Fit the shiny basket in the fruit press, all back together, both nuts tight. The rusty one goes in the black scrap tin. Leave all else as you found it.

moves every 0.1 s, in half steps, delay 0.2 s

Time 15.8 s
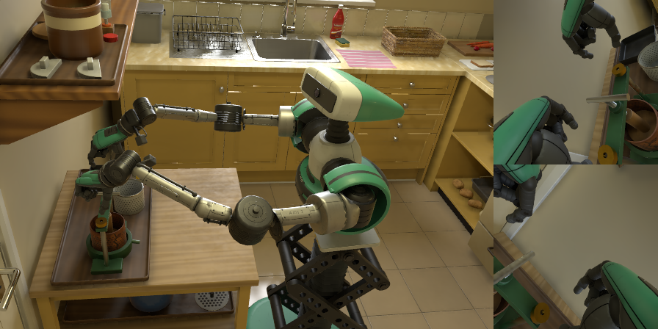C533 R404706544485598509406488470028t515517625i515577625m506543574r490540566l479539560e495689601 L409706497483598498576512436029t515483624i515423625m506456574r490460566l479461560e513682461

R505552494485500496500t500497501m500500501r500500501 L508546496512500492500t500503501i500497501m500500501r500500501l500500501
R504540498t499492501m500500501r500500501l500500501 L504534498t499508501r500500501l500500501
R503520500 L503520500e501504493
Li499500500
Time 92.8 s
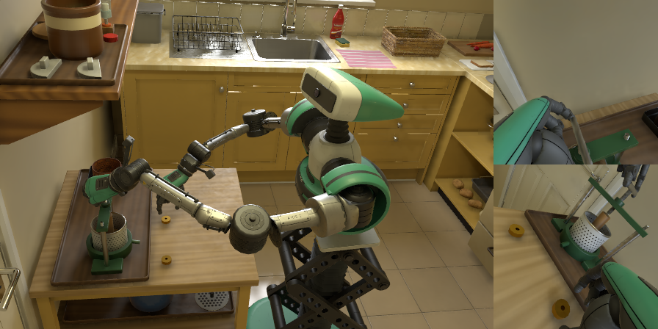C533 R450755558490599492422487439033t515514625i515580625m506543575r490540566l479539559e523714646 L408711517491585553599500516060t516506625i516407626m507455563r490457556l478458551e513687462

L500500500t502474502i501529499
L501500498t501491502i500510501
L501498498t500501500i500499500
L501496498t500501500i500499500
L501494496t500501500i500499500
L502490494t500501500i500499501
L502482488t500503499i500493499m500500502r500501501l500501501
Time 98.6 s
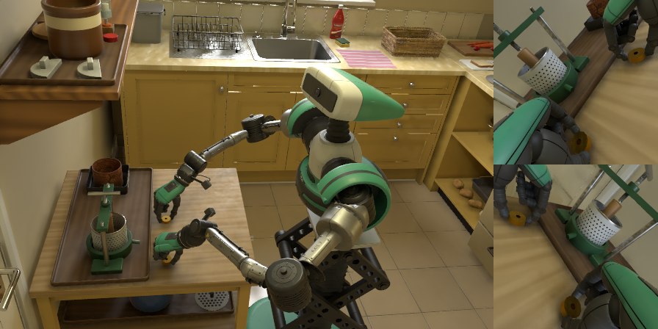C533 R447764556491599493421489439013t515527625i515566625m506543572r490540565l479539558e522718642 L454762507489599504594512469014t515474624i515433625m506457573r490460566l479461559e536702433

R475404486i503483495m500500497r500500497 L475406489t501482495i502516495m500500497r500500497
R460394479m500500497r500500497l501501498 L459394483m500500497r500500497l501499498
R450392476m500500497r500500497l500501498 L449394480m500500497r500500497l500500498
R445390472e447458455 L443390480m500500497r500500497l500500498
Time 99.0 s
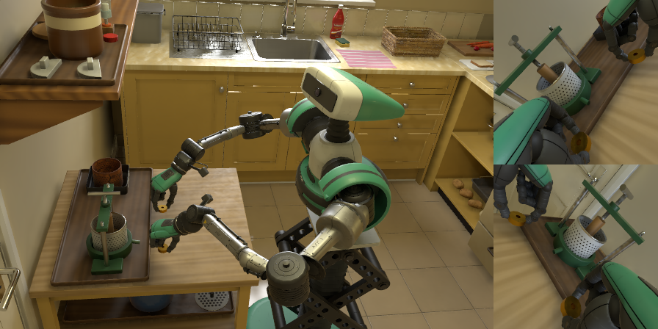C533 R443746554490599493421488439013t515527625i515566625m507544569r490540561l479540555e516713639 L449744506488599504594512469013t515473624i515434625m506457569r490460562l479460556e534695433

R445392472t502518495m500500497r500501497l500500498 L443392480t502483495m500500497r500500497l500500498e476454516
R445394475 L442392479e475454520
R443400475m500500497l500501498 L440400481m500500497r500499498l500499498
R435410474 L433412480
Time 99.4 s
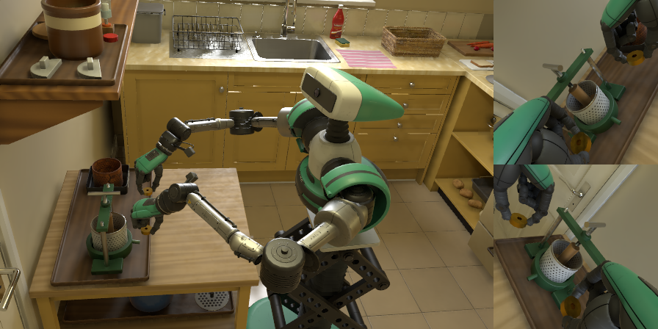C533 R431725548491599493421489439013t515527625i516566625m507544565r490541558l479540552e506705629 L438723502489599504594512469013t515473624i515434625m507457566r490460558l479460553e529686436

R429430476m500501498r500501499 L427430480
R420456479 L419456481499498502500m500499499r499499499l500499499
R416480484 L418480485
R425496489r499501499l500501500 L428496489
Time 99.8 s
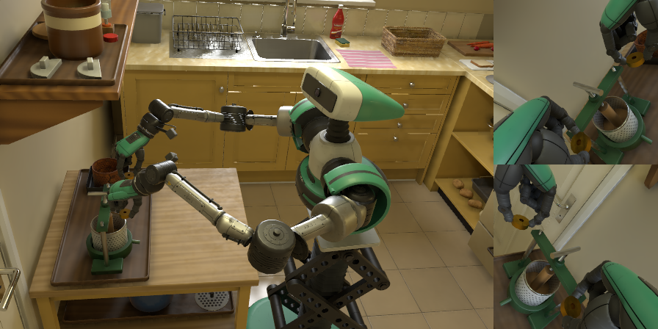C533 R417710544491599493422489439013t515527625i516566625m507544563r490541557l478541551e498695615 L423708498489599504594512469013t515473624i515434625m507456563r490459557l478459551e522681445

R443500493 L442500490m500499500r500498499
R469500497 L467502496
hold
hold
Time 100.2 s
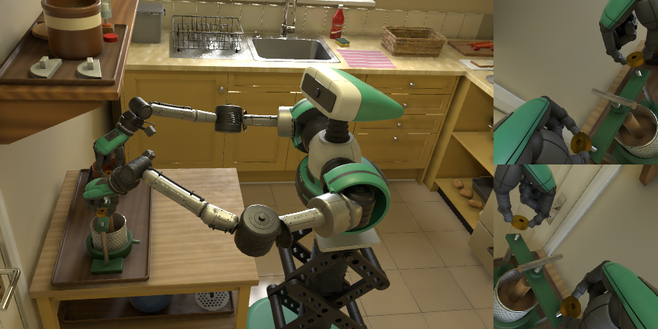C533 R405710542491599493422489439013t515527625i516566625m507545563r490542556l478542551e495689603 L411708496489599504594511469014t515473624i515434625m507455563r490457556l478459551e516680455

L503498500
R500500500
hold
R500506500 L500506500
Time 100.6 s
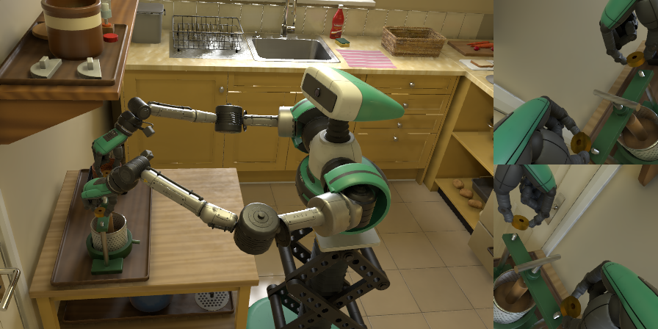C533 R405710542491599493421488439013t515527625i516566625m507545563r490542556l478542551e496690604 L411708496489599504594512469014t515473624i515434625m507455563r490457556l478459551e516680455

R501518498501500498500 L500518500501500498500
R501526498 L503526500
R500528497 L502526501500500497500e501504498
R500522500 L500522500
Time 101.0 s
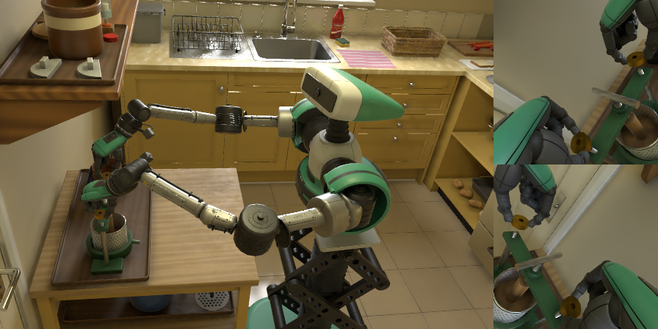C533 R405713542491599493421489439013t515527625i516566625m507545563r490542556l478542551e496691603 L411711496489599504594512469014t515473624i515434625m507455563r490457556l478459551e516682455

R500516500 L500514500
R502510501 L501510498
R502510501 L503508500
R500512500500508500500 L500508500500508500500
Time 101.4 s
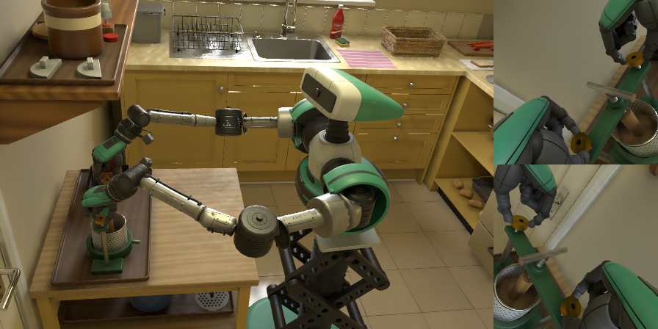C533 R405716542491599493421489439013t515527625i516566625m507545563r490542556l478542551e496693604 L411715496490599504595511469014t515473624i515434625m507455563r490457556l478459551e516682455

R498504499500520500500 L500506500500520500500
R500500500500530500500 L500502500502530501500
R500502500500536500500e499496504 L501500498502534501500
R498502499500536500500t504519495r500501500 L500500500500536500500
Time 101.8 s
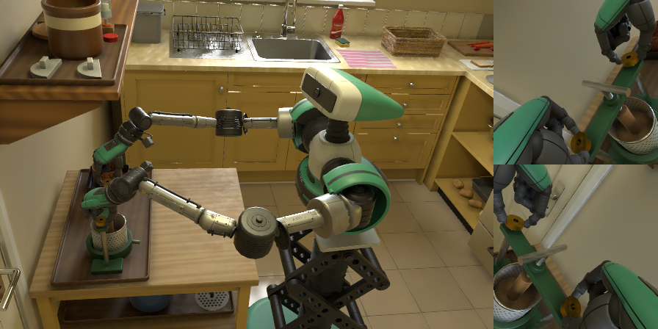C533 R405718542491599495415489448013t514527625i516566625m507545563r490542556l478542551e496694604 L411716496490599505590511458013t516473624i515434625m507455563r490457556l478459551e515684455

R500502500500536500500 L498500499498536499500
R500502500500528500500 L500500500500528500500
R498502499 L500500500500514500500
R498502499500504500500 L500500500500504500500
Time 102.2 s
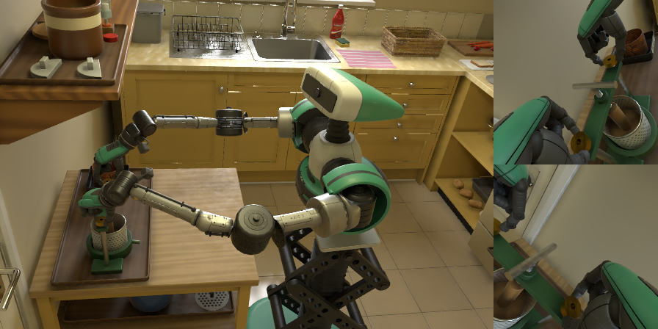C533 R405718542490599497405489470013t515527625i516566625m507545563r490543556l478542551e496693604 L411716496492599507578511439013t516473624i515433625m507455563r490457556l478459551e513685460

hold
L500500500
R501502498t502514496i501488496 L500500500500498500500t500488497i502513497
R511504493502490501500t501505499i500496499 L500502500500490503500t500496499i501504499
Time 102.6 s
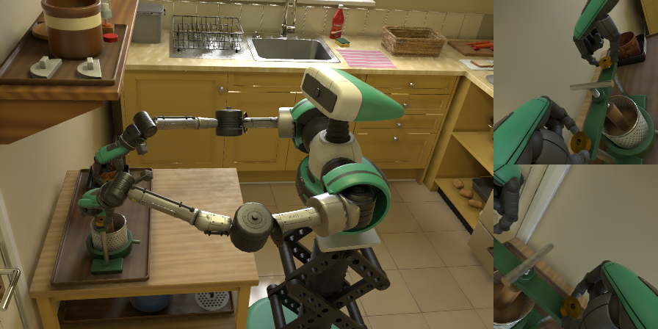C533 R405718542490599497405489472014t515526625i516565625m507545563r490543556l478542551e496693604 L411716496492599507577511437013t516472624i515433625m507455563r490457556l478459551e513685461

R523506488500480503500t500499500i500501500 L501504498500480503500t500501500i500499500
R533504489499474502500t501498500i501500500 L498504493500476503500t500501500
R534502497500472500500t500496500i501498499 L493502486500474500500t501501500i500498500
R513500522500472500500t500496500i501498499 L499500483500474500500t500502500i500498500
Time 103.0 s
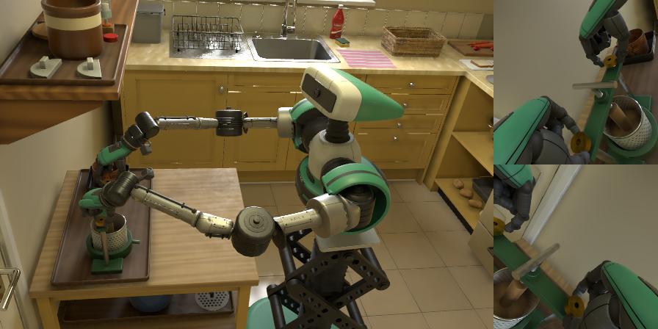C533 R408719540489599496408488462016t515527624i515572626m507545563r490543556l478542551e496695607 L411717496490599507583512446016t516474624i515432625m507455563r490457556l478459551e515685457

R489500543500472500500t500493500i500501499m500500502r500499501l500499501 L506498484500474500500t500505500i500496500m500501502r500501501l500501501e515490473
R476500559500474500500i499503500m500499506r500498504l500500503 L519498484500474500500m500501505r500501502l501502503
R471500559500476500500t500497500r500499503l500499504 L526498488500476500500i500497500m500502507r500502506l501502505
R459500515500484500500i499491499m500500506r500499506l501498506 L529500509500484500500t499502500m500501507r500501504
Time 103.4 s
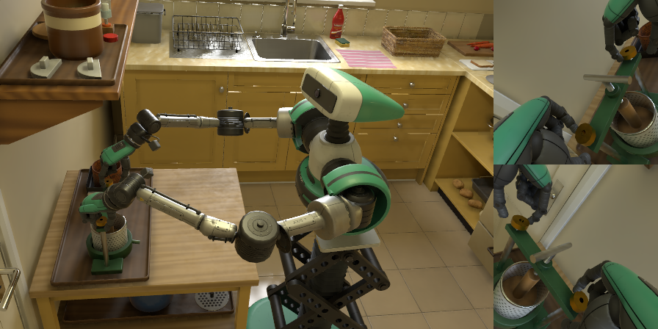C533 R408718544489599494418488445028t515520624i516583626m507544565r490542558l478542552e497696611 L412717491489599505592512462021t516478624i515428625m507456565r490458557l478460552e517684452

R446496462i499492499m500500506r500499505l501498504 L524498531m500500506r500501507
R468498436i500497500r500499505 L525498548r500501505l500500502
R504498443i500500501r500500502l500500501 L528498550i503510500r500501503
R526496454r500500502l500500501 L493496542i503514499r500500501l500500502
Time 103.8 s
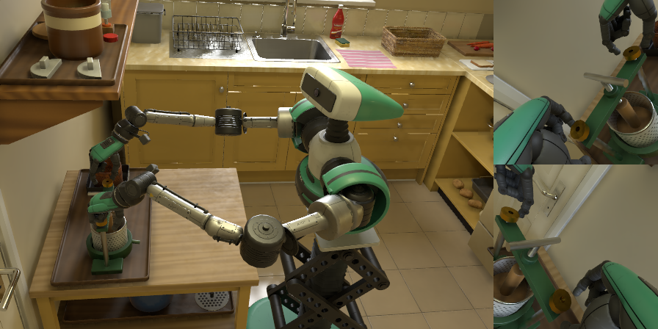C533 R399719542491599493422488439025t513518624i515573625m507543573r490540564l478540558e495691599 L416717496488599504594512470029t515480624i513416625m507457573r490460565l479461556e519684448

R530496449t507505500m500500501 L441494526i502514499m500500501r500500501
R539496478t511509500e503514534 L427498496500500500500i500503500l500500502
R553498527t510513500l501499501 L450504466i499498500
R538502561t503507500 L471502451i499496500
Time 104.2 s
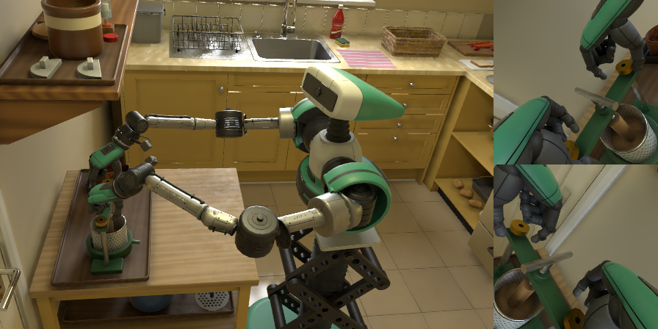C533 R405718535490599493422487439028t514516624i515574626m507543574r490540566l478540559e496693600 L409716501489599504594512469022t515480624i516430625m507456574r490460566l478461558e514683459

R506502558t499500500 L472502447
R480502546i500497499 L501504456t490489500
R472502552t498498500i499492498 L545504472t493487499e538502422
R470500535i499488498 L571502497t498496500
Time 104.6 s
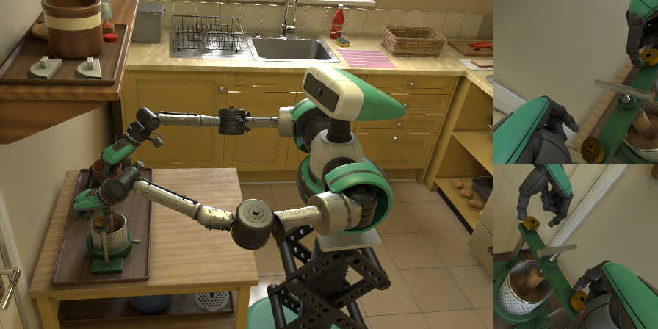C533 R409719544489599493422487438027t516521624i516583626m507543574r490540566l479539560e497696611 L406717492489599504595512470026t515483624i515426625m507456574r490460566l478461559e514683460

R459496489t499499500i499488498 L559496524t501501500
R454494446i500497500 L536496541
R481498436i500502501 L528500550
R512500449 L518500547i503513500
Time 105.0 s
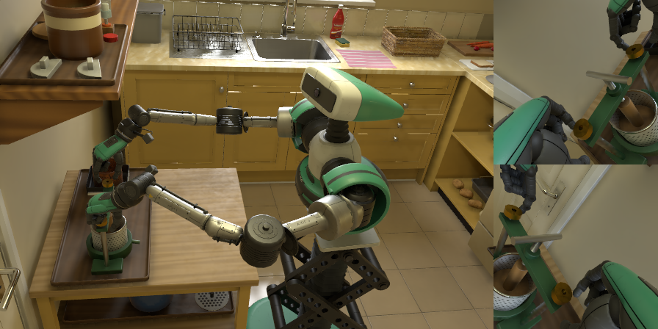C533 R400719544490599493422488439022t515520624i515571624m507543574r490540566l479539560e495691602 L416717494488599503595513470028t514480624i513416625m507456574r490460566l478461559e519684448

R529496451 L472496536i503515500
R533496458t509507500 L432494515i501510499
R548498496t511511500 L435500484i500501500
R549502544t508513500e512528594 L458504457i499497500
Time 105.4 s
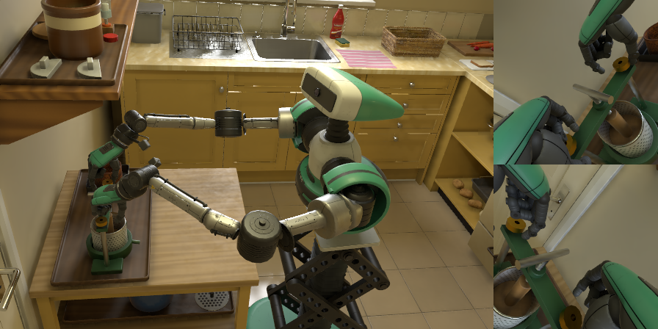C533 R404718536490599493422488439032t511512624i515573625m507543574r490540566l479539560e496692599 L412716502489599504594512469022t515480624i516430625m507456574r490460566l478461559e515683457

R525502563t501503500 L470502448
R493500552t498499500 L480502449t491494500
R475504547t497497500 L518506460t490487499
R473504550i498490499 L559504480t495490499e545504410
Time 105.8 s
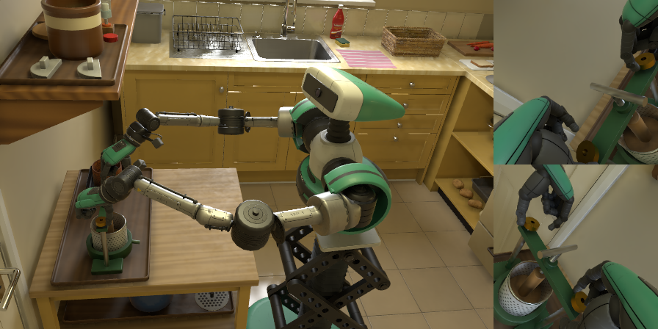C533 R410718543489599492422487438026t517522624i517582626m507543574r490540566l479539560e497696611 L406716493489599504595512470030t517487625i515427625m507456574r490460566l478461559e513683461

R466500518i499488499 L567500507t499498500e541498424
R453494468i500490499 L548496533t501501500
R464494438500500500500i500499500 L531496544
R495502441i500502500 L529500549
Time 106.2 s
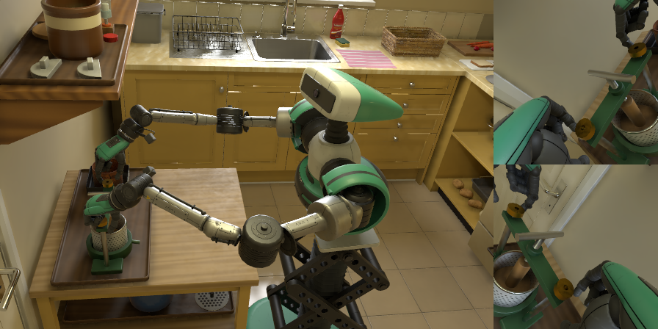C533 R402719546490599492422487439022t515520624i515571625m507543574r490540566l479539560e496692605 L415717493488599503595512470026t514479624i513419626m507456574r490460566l478461559e519684448

R520500452 L502498541i503513500
R528496448t506505500i500502500 L450496531i503514499
R539496470t510508500 L428496504i501505500
R551500517t511513500 L445502472i500499500
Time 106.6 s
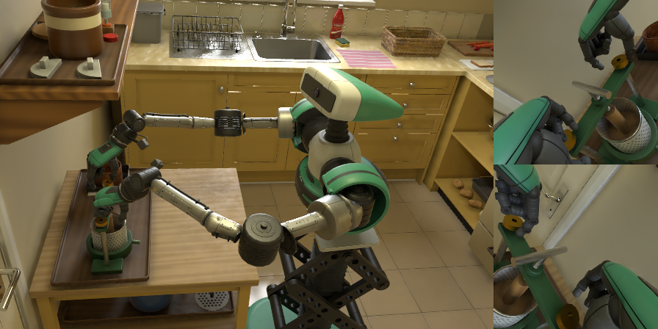C533 R403719537491599493421488439033t508510624i515573625m507543574r490540566l479539560e495691598 L414717502489599504594512469023t514480624i516428625m507456574r490460566l478461559e516683454

R542504559t504508500 L466502450i499497500
R512500560t499501500 L470502446t494497500
R484500547t498498500 L495504451t490491500
R471502549i499491499 L536506467t490485499
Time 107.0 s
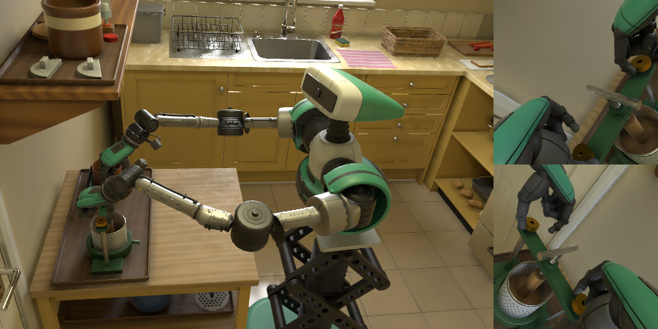C533 R411719542490599492422487439025t517522624i516581626m507543574r490540566l479539560e497697610 L406716495489599504595511469035t522492625i515427625m507456574r490460566l478461559e513683461

R472502542i499488499 L569502490t497494499e546502408
R462496499t499499500i500487499 L563496519t500499500
R452494454i500495500 L540494539t502502500
R475498437i500501500 L527498549i501503500
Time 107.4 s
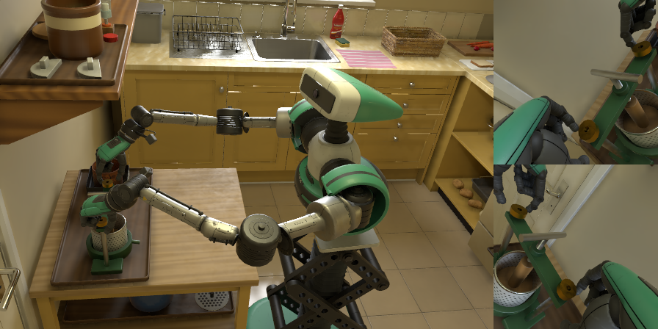C533 R403719548490599493421488439022t516520624i515572625m507543574r490540566l479539560e496694608 L414717492488599503595512470023t513478624i514423625m507456574r490460566l478461559e519684448

R507500446i500503500 L522498548i503511500
R527498452e500504497 L483496538i503514499
R533496452t508505500 L437496522i502512499
R544498488t511510500 L431498491i500502500
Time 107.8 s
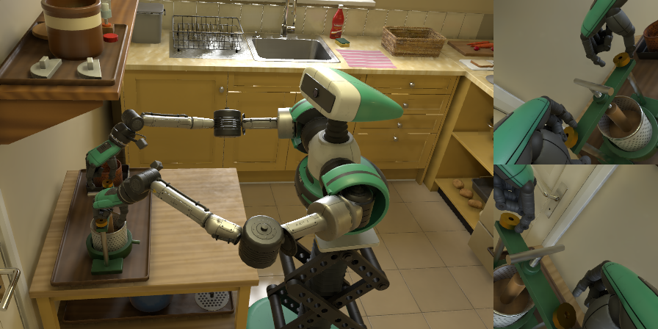C533 R402719539491599493421489439031t506512624i515573625m507543574r490540566l479539560e495691599 L416717501489599504594512469024t515480624i515426625m507456574r490460566l478461559e518684451

R551502536t509512500 L454504461i499498501
R531504563t502504500 L470502448i499497500
R499500554t499500500 L476502445t491496500
R477502549t497498500i499496500 L509504452t490489500i500499500
